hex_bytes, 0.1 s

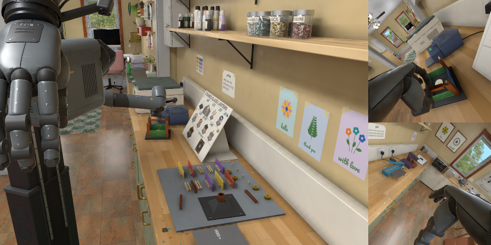R -161 130 334, -1 100 0, 19 0 -98, 96, tips 17 -13 122, 29 106 123, 6 107 125, -18 107 121. L -149 543 1615, -2 100 6, 29 6 -96, 0, tips 17 -35 107, 25 -55 108, 6 -45 64, -14 -43 56. Base. Camera 660, 0 32 95, 100 0 0

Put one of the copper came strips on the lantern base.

8008008008008008000008008008008008008008008008008008008007F17BD7F58027F87D3FFF800800800800800800800800800800800800800800800
